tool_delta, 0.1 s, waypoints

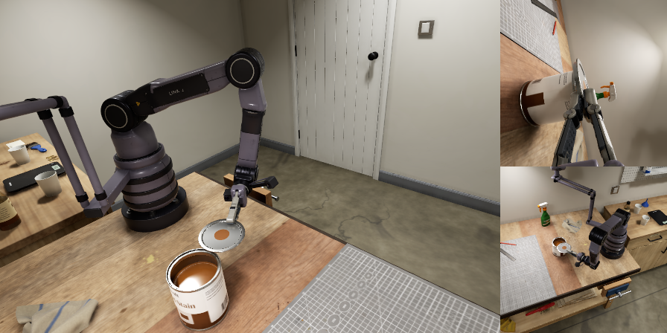R -87 407 533, -16 4 -99, 0 -100 -4, 2. Camera 1418, -5 46 89, 99 11 0

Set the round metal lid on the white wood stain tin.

R466497539501501500498
